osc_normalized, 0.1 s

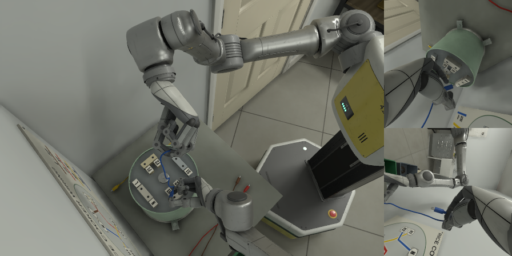R 701 79 1284, 50 70 -50, -81 58 0, 0, tips 19 45 121, 20 56 122, 7 49 67, -11 47 60. L 723 89 980, 96 -18 -23, 29 68 67, 13, tips 16 -30 122, 18 -71 124, 7 -47 80, -11 -43 71. Base. Camera 682 291 1820, -7 -44 -90, -98 21 -2

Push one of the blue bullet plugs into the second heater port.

[0.000, 0.000, 0.000, 0.000, 0.000, 0.000, 1.00, 0.000, 0.000, 0.000, 0.000, 0.000, 0.000, 0.000, 0.000, 0.000, 0.000, 0.000, 0.000, 0.000, 0.000, 0.000, 0.000, 0.000, 0.000, 0.76, 0.000, 0.000, 0.000, 0.001, 0.008, 0.004, 0.000, 0.000, 0.000, 0.000, 0.000, 0.000, 0.000, 0.000, 0.000]
